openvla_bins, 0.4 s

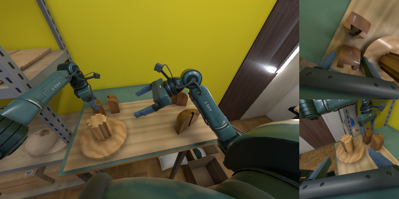R -43 13 428, -87 40 29, -5 -65 76, 110. L -299 20 605, 18 69 71, 47 57 -67, 76. Base. Head -22 40. Camera 516, 0 -76 -65

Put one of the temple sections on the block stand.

128 128 128 128 128 128 255 128 130 130 128 128 128 175 128 128 128 128 128
